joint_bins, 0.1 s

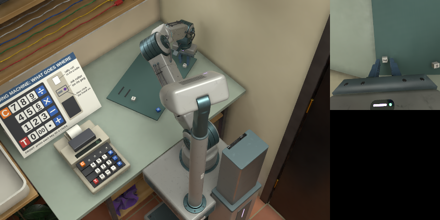R joints 4 53 -48 94 47 55 -5, 510 -320 51, 0 0 -100, 90 44 0, 28. Torso joints 538. Base. Camera -530 623 1674, 45 -35 -82, -65 -76 -3

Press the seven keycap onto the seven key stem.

128 128 128 127 128 128 128 64 128 128 128 128
